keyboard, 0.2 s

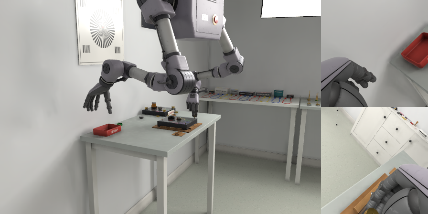R 221 365 1659, 0 100 0, -19 0 -98, 16, tips 15 31 124, 22 62 126, 5 63 125, -12 42 56, -28 40 51. L -276 243 1213, 0 100 0, 78 0 -63, 96, tips 15 12 123, 26 -105 124, 5 -107 125, -16 -106 122, -40 -102 103. Base. Camera 434, 0 19 98, 100 0 0

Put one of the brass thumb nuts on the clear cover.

R> f4 x15
